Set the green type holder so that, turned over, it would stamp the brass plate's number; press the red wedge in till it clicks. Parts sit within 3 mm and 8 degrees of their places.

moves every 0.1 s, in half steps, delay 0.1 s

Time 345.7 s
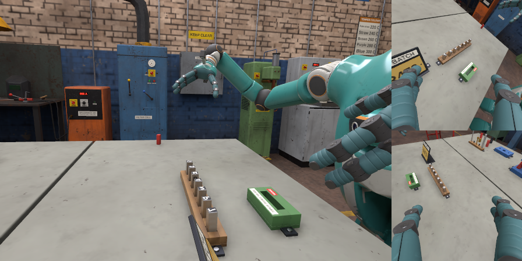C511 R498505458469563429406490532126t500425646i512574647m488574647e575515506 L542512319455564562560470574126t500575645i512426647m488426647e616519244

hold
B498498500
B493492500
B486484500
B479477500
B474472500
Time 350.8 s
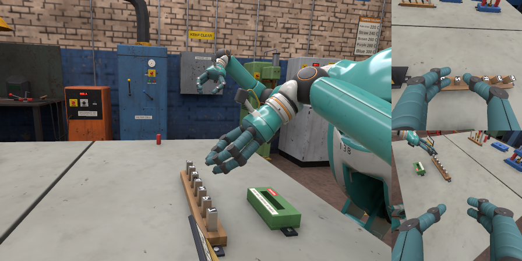C511 R511505489469563429406490532039t500471645i512527646m488527646e587515537 L508537364424564493489498599022t500520645i512481647m488481647e588525307

L481530508497490502500e484480509
L488530504498494501500e490482503
L494526502e497492500
L497522500500498500500
L500516500
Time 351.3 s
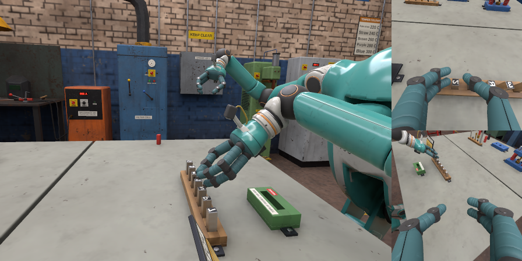C511 R511505489469563429406490532039t500471645i512527646m488527646e587515537 L504544365423563486482500598022t500520645i512481647m488481647e585522309

L501508502e498492497
L500502500
hold
hold
L500500500
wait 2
L500508500500502500500
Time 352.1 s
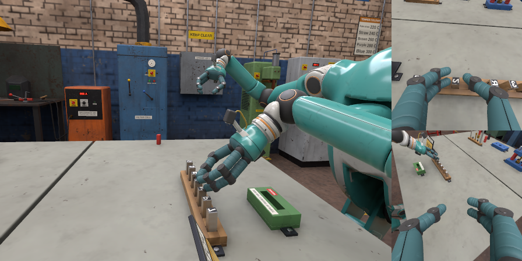C511 R511505489469563429406491532039t500471645i512527646m488527646e587515537 L504546365423563486482500598022t500520645i512481647m488481647e585521309

L502518499
L502528499
L502530499498500501500
L500528500
L500520500
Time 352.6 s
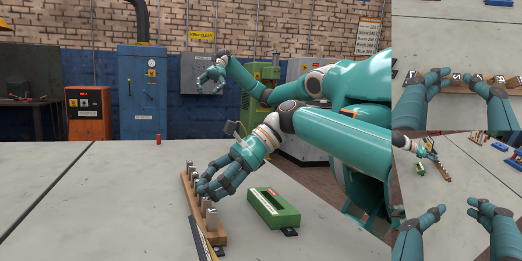C511 R511505489469563429406491532039t500471645i512527646m488527646e587515537 L504552365423562486483500598022t500520645i512481647m488481647e586524308

L500510500
hold
hold
Lt500495500i500505500m500505500
hold
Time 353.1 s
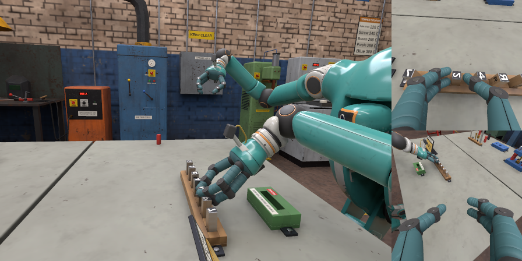C511 R511505489469563429406490532039t500471645i512527646m488527646e587515537 L504553365423562486483501598021t500520645i512482646m488481647e587525309

Lt500495500m500505500
Lt500498499m500502499
Lt500492496i500506497m500507497
Lt500485493i500511495m500512495
L500498500t500482492i500513495m500513495
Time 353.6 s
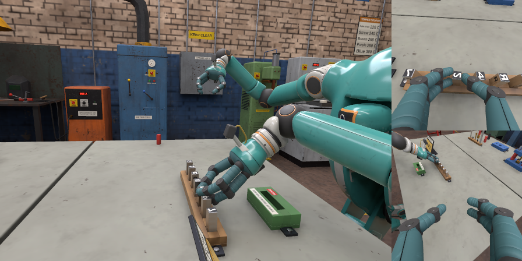C511 R511505489469563429406491532039t500471645i512527646m488527646e587515537 L504553365423562486483501598012t500515645i512486646m488486646e587525309

L500484500i500513495m500513495
L502462499502504499500m500513495
L506436498500510500500t500489496i500509497m500509497
L515436497500518500500
L522456496500526500500t500487495i500511496m500511496
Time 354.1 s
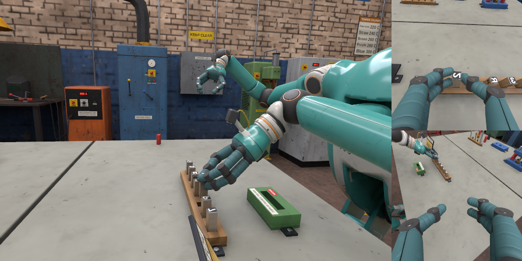C511 R511505489469563429406490532039t500471645i512527646m488527646e587515537 L505544364423562490488501599011t500514645i512486646m488486646e586520307

L528478494500532500500t500485493i500512495m500512495
L528492494500536500500t500483492i500514494m500514494
L528498494500536500500
L528498494500536500500
L526498496498536501500
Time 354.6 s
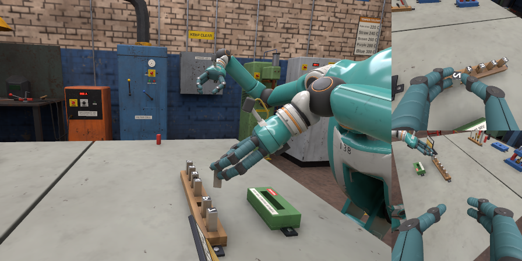C511 R511505489469563428406490532039t500471645i512527646m488527646e587515537 L513540364424563514519501598011t500514645i512487646m488486646e595515294

L526500496498536501500
L528500494500536500500
L528500494500536500500
L526500496500536500500
L526500496500536500500
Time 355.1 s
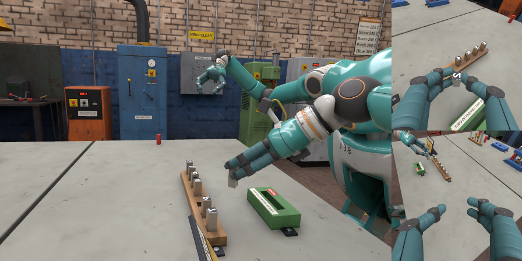C511 R511505489469563429406490532039t500471645i512527646m488527646e587515537 L521540363433563539551502586011t500514645i512487646m488486646e605510283

L526498496500536500500
L526500496500536500500e522466482
L526500496500536500500e517470485
L526498496498534501500
L526500498498536501500
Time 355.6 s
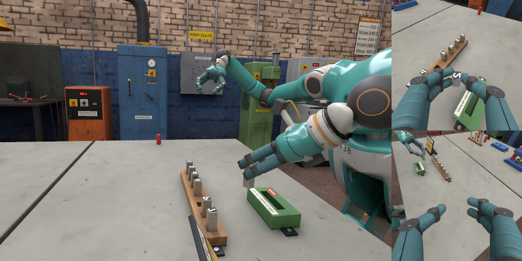C511 R511505489469563429406491532039t500471645i512527646m488527646e587515537 L529540362449563558576502565011t500514645i512487646m488486646e612502277

L526498498500536500500
L528500497500536500500
L528500497500538500500
L526506496500536500500
L526512491498534501500
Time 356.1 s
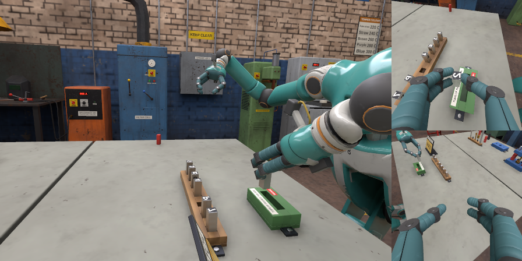C511 R511505489469563429406490532039t500471645i512527646m488527646e587515537 L537540362474563573595502533011t500514645i512487646m488486646e614505277

L522520489498528501500
L512524489500516500500
L506522491
L501514494
L500508497e502496499
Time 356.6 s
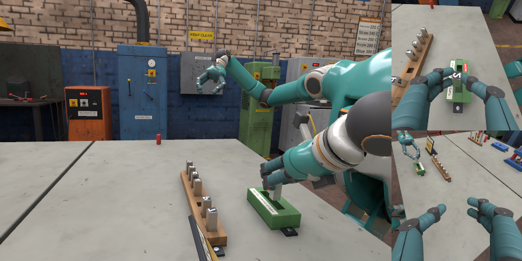C511 R511505489469563429406490532039t500471645i512527646m488527646e587515537 L541545359484564575598502519011t500514645i512487646m488486646e615509277

hold
hold
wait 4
L502502499
L506506498500500497500
L508508497
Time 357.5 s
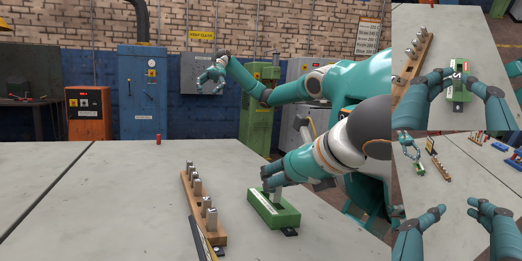C511 R511505489469563429406491532039t500471645i512527646m488527646e587515537 L541546359484564575598502520011t500514645i512487646m488486646e615508277

L508508497500498497500
L505508496
L502508499499500498500
L500510500
L500510500
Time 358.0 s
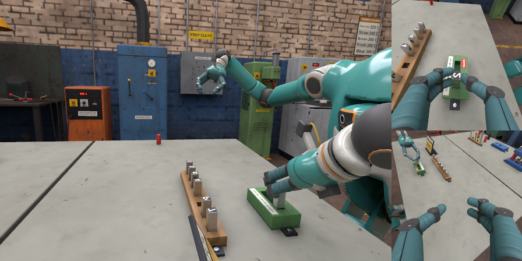C511 R511505489469563429406490532039t500471645i512527646m488527646e587515537 L542548358484564575598500520011t500514645i512487646m488486646e616509277

L500510497
L500510497
L500510497
L500510497
L500510497
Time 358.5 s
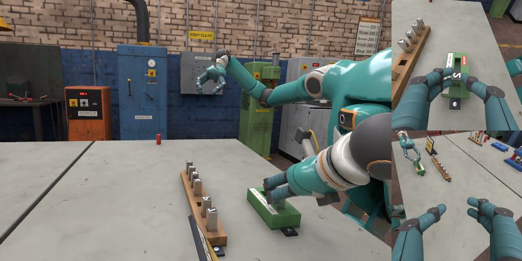C511 R511505489469563429406490532039t500471645i512527646m488527646e587515537 L542551358485564575598500520011t500514645i512487646m488486646e616510277

L500510497
L500508497
hold
L500504500
hold
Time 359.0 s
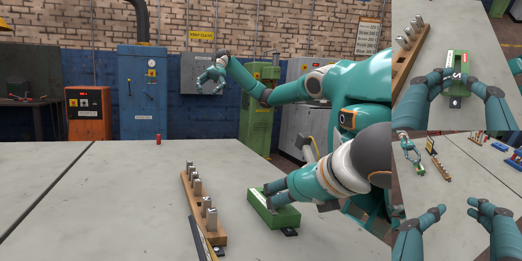C511 R511505489469563429406490532039t500471645i512527646m488527646e587515537 L543553357485564575598500520011t500514645i512487646m488486646e617512277

hold
R499504486500498500500 Lt500492497i500507498m500507498
R498506470 L500506500t500499500i500501500m500501500
R496512444499494498500 Lt500501500i500498500m500498500
R497518421499492498500 L502504499t500502500i500497500m500497500
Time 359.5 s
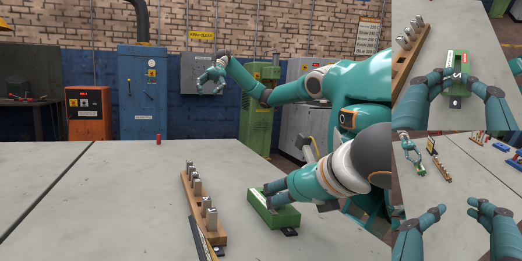C511 R511506486470563428406490531039t500471645i512527646m488527646e587515537 L543554357484564575598500520012t500515645i512486646m488487646e617512277

R496520406499490498500 L502492499t500503499i500496499m500495500
R495522400497490500500 L499476496t500506500i500493500m500492501
R496522399496490498500 L502448486t500506500m500492501
R497522401498490497500 L507434468m500495501
R496522399499490498500 L511444440
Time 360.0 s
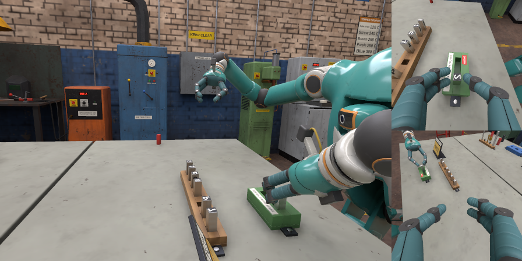C511 R510512461478562425403493523039t500471645i512527646m488527646e579515534 L543548356484564575598500520025t500521645i512480646m488480646e617509276

R495524397497490500500 L515460415t500501500e544466478
R495522397497490500500 L516472409e545470480
R496522399497490500500 L515476418t500501500i500499500e537478486
R495524400498490497500 L512486437e526486491
R495522400498490497500 L506490461
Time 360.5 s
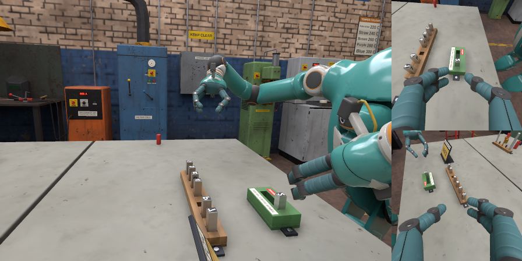C511 R509519430487561422401495512039t500471645i512527646m488527646e562512525 L547536334484564575598500521029t500524645i512478646m488477647e629500271

R493522399497490500500 L503498483
R495522397497490500500
R495522397499488498500
R496522399499490498500
R496524399497490500500
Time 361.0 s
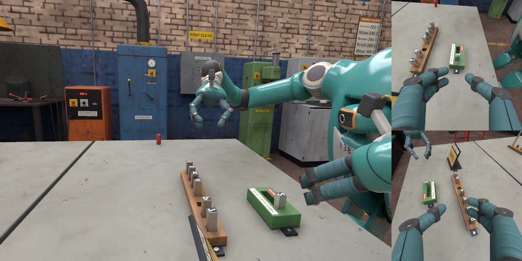C511 R508524405496561421400497503039t500471645i512527646m488527646e549517509 L548535330485564575598500520030t500524645i512477646m488477647e630499271

R495522400497490500500
R495522400499490498500
R496522399499490498500
R496522399497490500500
R495522400497492500500
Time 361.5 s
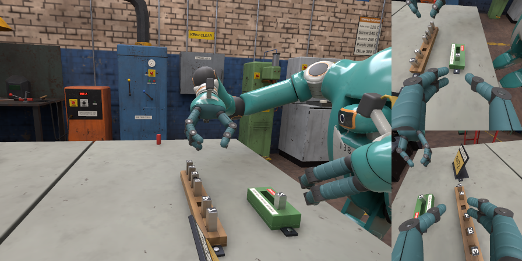C511 R507531377505559420400499493039t500471645i512527646m488527646e538523485 L548536330485564575598500520030t500524645i512477646m488477647e629499271

R495526400499492498500
R494528403499490498500
R495540415497492500500
R498552432497494500500
R499548464
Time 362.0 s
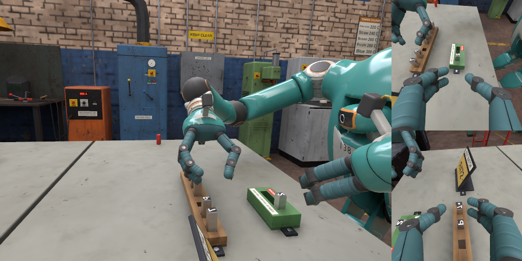C511 R506540348514558420401500483039t500471645i512527646m488527646e535527456 L548536330485564575598500520030t500524645i512477646m488477647e629499271

R499534488
R498518501
R500506500
hold
hold
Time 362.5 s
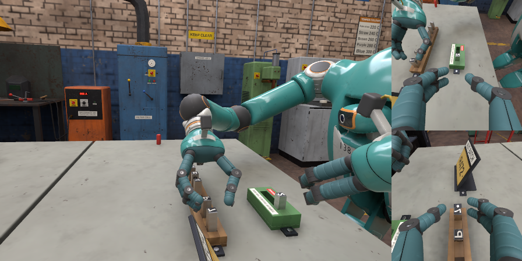C511 R506547345515557419402500482039t500471645i512527646m488527646e536529455 L548535330485564575598500520030t500524645i512477646m488477647e630499271

hold
R498512501t500508500i500492500m500492500
R498526501501502502500t500511500i500489500m500489500
R498532501t500511500i500489500m500489500
R500526500t500502500i500499500m500499500
R500516500t500505498i500496499m500496499
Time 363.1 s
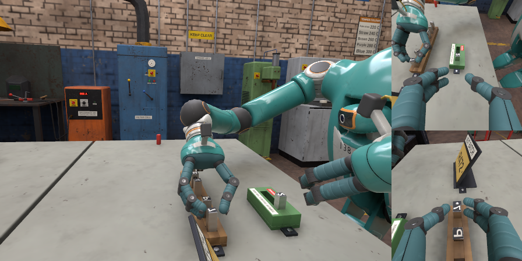C511 R506551345514558419401499483021t500481645i512519646m488519646e537531455 L548536330485564575598500520030t500524645i512477646m488477647e630499271

Rt500503500i500497500m500497500
hold
Rt500502501i500497501m500497501
Rt500502499i500498499m500498499
Rt500509496i500493497m500493497
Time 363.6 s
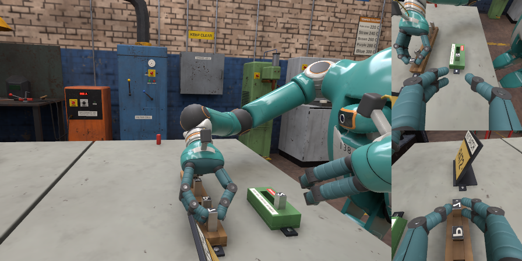C511 R506553345513558419401499483014t500484645i512515647m488515647e538531455 L548535330485564575598500520030t500524645i512477646m488477647e630499271

R500502500t500516492i500488494m500488494
Rt500517492i500488495m500488495
Ri500487495m500487495
R500498500
R500484500
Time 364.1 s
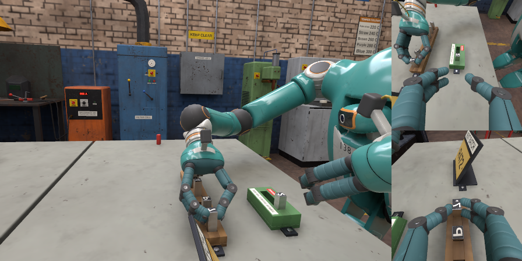C511 R506553345513558420401499483011t500486644i512514645m488514645e538532455 L548536330485564575598500520030t500524645i512477646m488477647e630499271

R501466502
R511442509
R530428521
R556446541e493490559
R580476556501502502500
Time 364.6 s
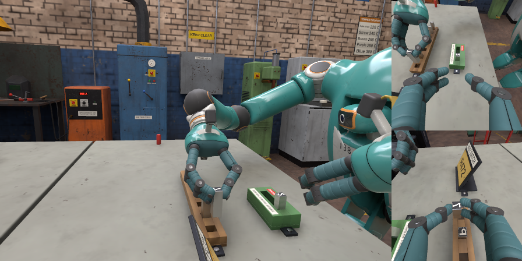C511 R509542347513558420401499483011t500486644i512514645m488514645e536528458 L548535330485564575598500520030t500524645i512477646m488477647e630499271

R590494563
R591498560 L500498500
R588506557500500500500
R578514547
R551522523500500500500
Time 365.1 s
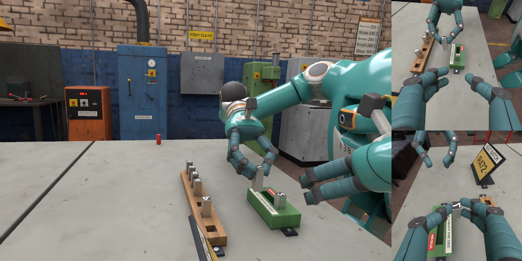C511 R531540364510559420401498485011t500486644i512514645m488514645e540532479 L548535330485564575598500520030t500524645i512477646m488477647e630499270

R523528501
R508522494
R500512497
hold
hold
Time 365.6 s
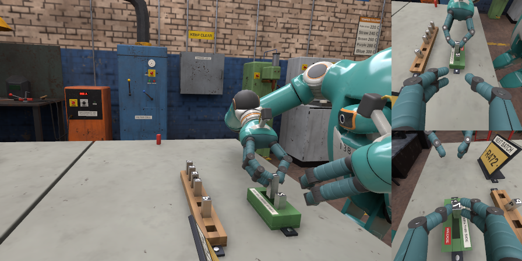C511 R538545366510559420401497486011t500486644i512514645m488514645e543535483 L547536330485564575598500520030t500524645i512477646m488477647e630499270

hold
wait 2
R502500499
R503502498
R505504496
R506504495
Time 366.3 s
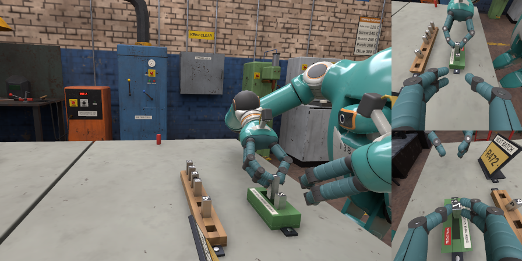C511 R539545366510559420401497485011t500486644i512514645m488514645e543536483 L548535330485564575598500520030t500524645i512477646m488477647e630499270

R506506495502500499500
R505508496
R502508499
R500510500
R500510500
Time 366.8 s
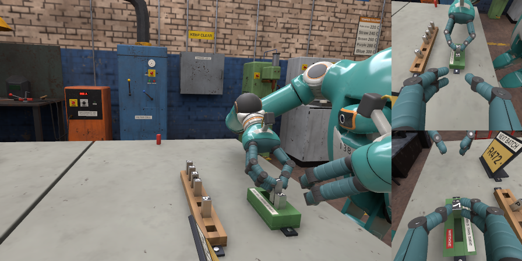C511 R540547365511559420401498485011t500486644i512514645m488514645e544537482 L548536330485564575598500520030t500524645i512477646m488477647e630499270

R502508499
R500508497499502498500
R500510497
R500510497500500500500
R500508497
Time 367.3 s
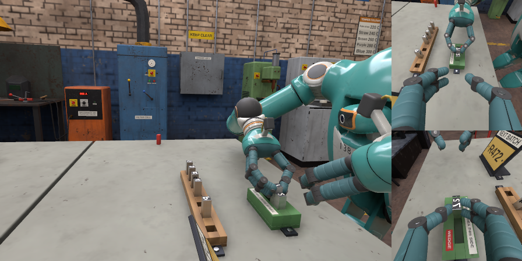C511 R540550364510559420401499486011t500486644i512514645m488514645e545538482 L548536330485564575598500520030t500524645i512477646m488477647e630499270

R500508497
R500508497
R502506499
hold
hold
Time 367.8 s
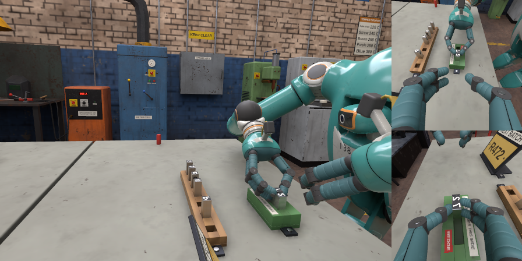C511 R540552364510559420401498486011t500486644i512514645m488514645e545539482 L548535330485564575598500520030t500524645i512477646m488477647e630499270

hold
R499502498t500508497i500494498m500494498
Rt500499500i500499500m500499500
Rt500498500i500501500m500501500
R502498499t500497500i500503500m500503500
R502488499t500497500i500504500m500504500
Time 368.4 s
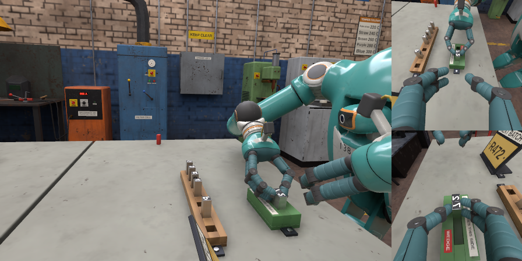C511 R540552364510559420401498486014t500484644i512515646m488515646e545539481 L548535330485564575598500520030t500524645i512477646m488477647e630499270

R497474500t500494500i500506500m500507500
R484456505i500506500
R468446511t500495501
R440460519i500503501m500503501
R416484527500498500500t500498501
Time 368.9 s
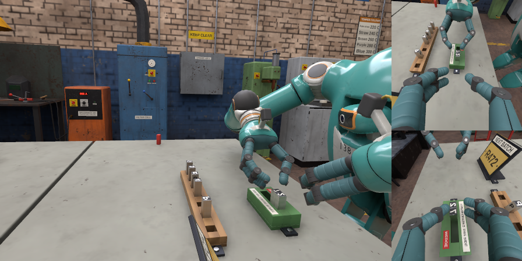C511 R537543365510559420401498486027t500478645i512522646m488522646e542535481 L548535330485564575598500520030t500524645i512477646m488477647e630499270

R405498529
R402502529499498498500
R404504527
R406506526500498500500
R425524522
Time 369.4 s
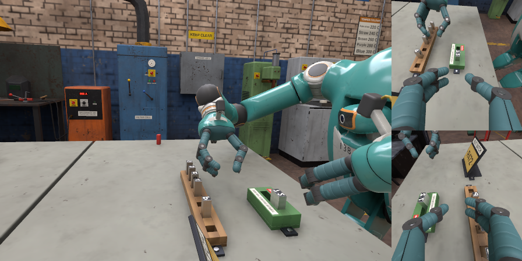C511 R512542372513558420401499484031t500476645i512523647m488523647e539529482 L548536330485564575598500520030t500524645i512477646m488477647e630499270

R447542516
R473542510
R492532503
R502518499500500500500
hold
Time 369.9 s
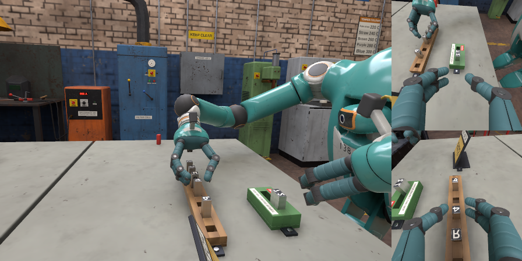C511 R500550376513558420401499483031t500476645i512523647m488523647e539531479 L548536330485564575598500520030t500524645i512477646m488477647e630499270

hold
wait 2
R500504503t500508500i500491500m500491500
R500510503t500503499i500498499m500498499
R500512503t500509497i500493498m500493498
R501510502t500505500i500494500m500495500
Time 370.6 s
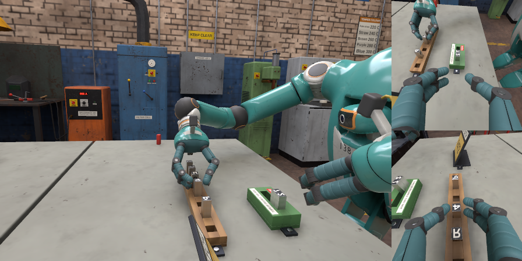C511 R500552376514558420401500483022t500480645i512519646m488519646e540532479 L548535330485564575598500520030t500524645i512477646m488477647e630499270

R501506502t500503501i500496501m500496501
Rt500501502i500497501m500497501
Rt500502499i500498499m500498499
Rt500509496i500493497m500493497
Rt500516492i500488495m500488495
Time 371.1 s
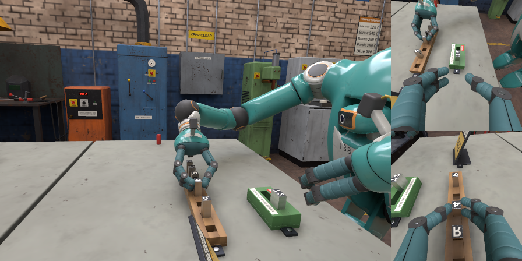C511 R500553377514558420401500483014t500484645i512515647m488515647e540532479 L548535330485564575598500520030t500524645i512477646m488477647e630499270

Rt500517492i500487495m500488495
Rt500517492i500486494m500487495
R500498500
R500486500
R502468499
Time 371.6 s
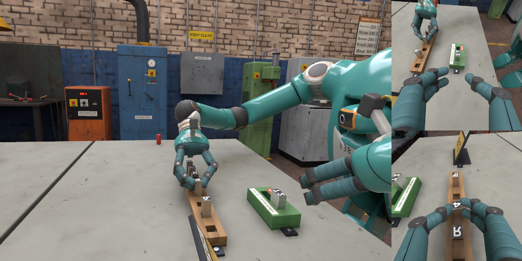C511 R500553377514558420401500483011t500486644i512514646m488514646e540532479 L548536330485564575598500520030t500524645i512477646m488477647e630499270

R513442498
R534428495
R565446495500502500500
R593474492501502502500
R608492489e515506534
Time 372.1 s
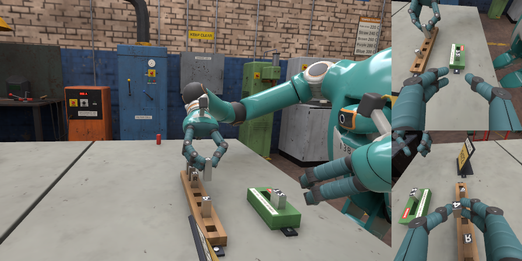C511 R507540376513559420401499484011t500486644i512514646m488514646e539528483 L547535330485564575598500520030t500524645i512477646m488477647e630499270

R607498487498500501500
R600508485500502500500
R587516484
R557522483500500500500
R522526486
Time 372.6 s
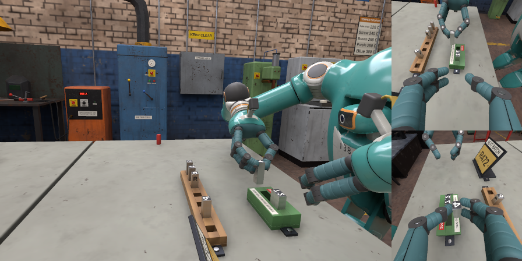C511 R536541371510559420401498486011t500486644i512514646m488514646e543533487 L548536330485564575598500520030t500524645i512477646m488477647e630499270

R504520492
R500510497
R500504500
hold
hold
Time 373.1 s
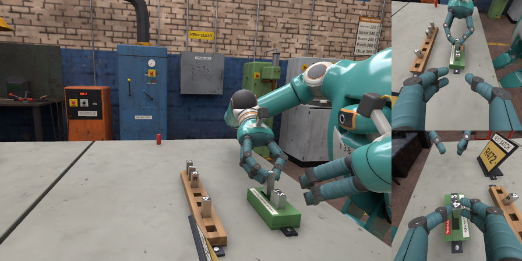C511 R538545370510559420401498486011t500486644i512514646m488514646e544534487 L548535330485564575598500520030t500524645i512477646m488477647e630499270

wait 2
R500500500
R503502498
R505504496500502500500
R506504495
R505506496500502500500
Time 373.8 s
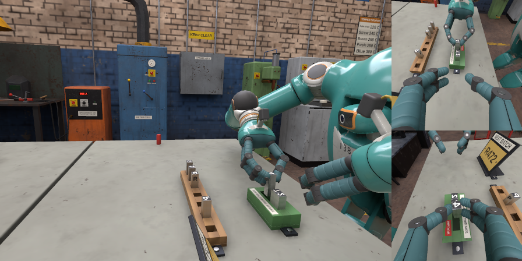C511 R538546369510559420401498486011t500486644i512514646m488514646e544535487 L548536330485564575598500520030t500524645i512477646m488477647e630499270

R503508498
R503508498502502499500
R502508499
R502508499
R502510499
